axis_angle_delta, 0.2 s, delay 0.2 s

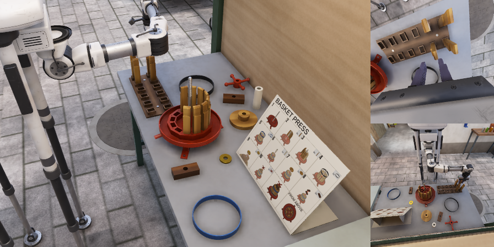R 666 360 960, -1 0 -100, 8 100 0, 30. Base. Camera 292 -1204 1798, 25 72 -64, 94 -34 -1

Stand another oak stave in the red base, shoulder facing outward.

position: 0.1 0.9 -2.5; rotation: -0.02 -0.06 1.00 3.9
